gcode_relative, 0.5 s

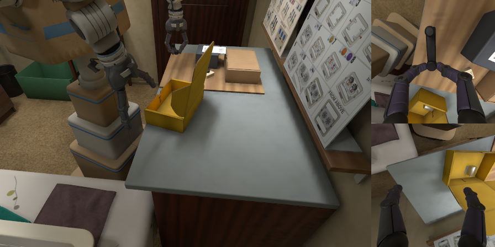R 413 -206 181, 12 27 -96, -9 96 26, 126, tips 0 -74 146, 0 74 146. L 260 290 104, 1 -1 -100, 76 65 0, 14, tips 0 13 145, 0 -18 146. Base. Camera 727 -579 535, -32 67 -67, 90 44 1

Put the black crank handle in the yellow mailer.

T1 G91 G1 X0.1 Y-0.2 Z-0.1
T2 G91 G1 X0.1 Y0.1 Z24.6 A0.0 B0.0 C0.0 S0.3
